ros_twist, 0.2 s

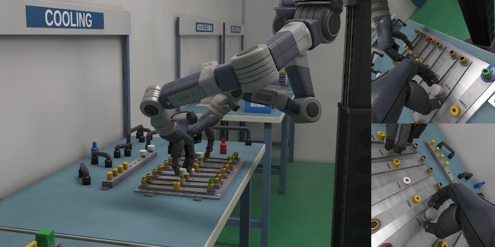R 395 -4 54, 0 -1 -100, 96 30 0, 31, tips 15 24 124, 24 69 125, 6 70 126, -10 40 62, -21 40 57. L 445 198 58, 1 1 -100, 50 86 1, 30, tips 16 -25 124, 24 -70 126, 6 -70 125, -10 -40 63, -22 -40 56. Base. Camera 379 1584 440, 4 -98 -18, -100 -4 0

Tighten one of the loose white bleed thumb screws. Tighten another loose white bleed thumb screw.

right_twist: {linear: {x: 0.003, y: -0.002, z: 0.004}, angular: {x: 0.03, y: -0.02, z: 1.98}}
right_gripper: {position: 0.031}
right_thumb: {thumb_x: 0.000, thumb_y: 0.000, thumb_z: 0.000}
right_index: {index_x: 0.000, index_y: 0.000, index_z: 0.000}
right_middle: {middle_x: 0.000, middle_y: 0.000, middle_z: 0.000}
right_ring: {ring_x: 0.000, ring_y: -0.001, ring_z: 0.008}
right_little: {little_x: -0.002, little_y: 0.000, little_z: 0.006}
left_twist: {linear: {x: 0.000, y: 0.003, z: -0.002}, angular: {x: -0.04, y: 0.00, z: 1.95}}
left_gripper: {position: 0.031}
left_thumb: {thumb_x: 0.000, thumb_y: 0.000, thumb_z: 0.000}
left_index: {index_x: 0.000, index_y: 0.000, index_z: 0.000}
left_middle: {middle_x: 0.000, middle_y: 0.000, middle_z: 0.005}
left_ring: {ring_x: 0.000, ring_y: 0.000, ring_z: 0.006}
left_little: {little_x: 0.001, little_y: 0.001, little_z: 0.009}
cmd_vel: {linear: {x: 0.000, y: 0.000}, angular: {z: 0.00}}
